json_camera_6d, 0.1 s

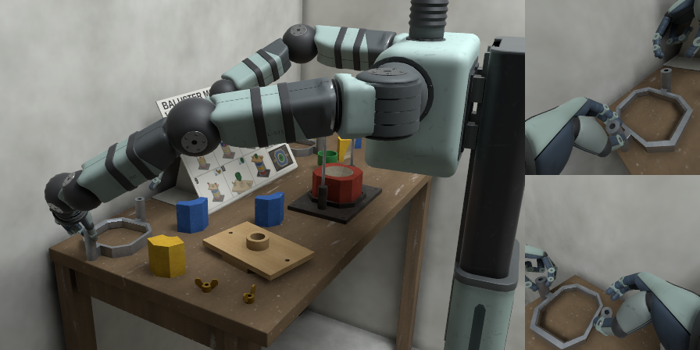R -271 18 1294, -28 94 -19, -89 -17 43, 38, tips 12 14 104, 20 65 105, 6 65 105, -8 34 56. L -353 121 1177, 30 70 64, 73 26 -63, 12, tips 10 -27 103, 20 -50 104, 6 -55 106, -8 -36 47. Base. Camera 598, 0 -93 -36
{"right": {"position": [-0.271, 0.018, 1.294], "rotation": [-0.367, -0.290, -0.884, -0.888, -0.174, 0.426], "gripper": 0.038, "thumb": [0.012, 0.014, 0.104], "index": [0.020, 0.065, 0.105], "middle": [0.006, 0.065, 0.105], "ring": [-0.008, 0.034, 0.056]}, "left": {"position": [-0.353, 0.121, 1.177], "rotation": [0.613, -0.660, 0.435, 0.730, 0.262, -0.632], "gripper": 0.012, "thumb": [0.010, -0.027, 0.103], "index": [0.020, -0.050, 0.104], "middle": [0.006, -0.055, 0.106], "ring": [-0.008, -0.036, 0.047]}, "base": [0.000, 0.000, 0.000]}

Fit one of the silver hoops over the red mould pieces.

{"right": {"position": [-0.272, 0.016, 1.299], "rotation": [-0.362, -0.300, -0.883, -0.888, -0.177, 0.425], "gripper": 0.038, "thumb": [0.012, 0.014, 0.104], "index": [0.020, 0.065, 0.105], "middle": [0.006, 0.065, 0.106], "ring": [-0.008, 0.034, 0.056]}, "left": {"position": [-0.354, 0.121, 1.177], "rotation": [0.611, -0.661, 0.436, 0.731, 0.261, -0.630], "gripper": 0.000, "thumb": [0.018, -0.046, 0.096], "index": [0.019, -0.045, 0.102], "middle": [0.004, -0.040, 0.099], "ring": [-0.008, -0.036, 0.047]}, "base": [0.000, 0.000, 0.000]}
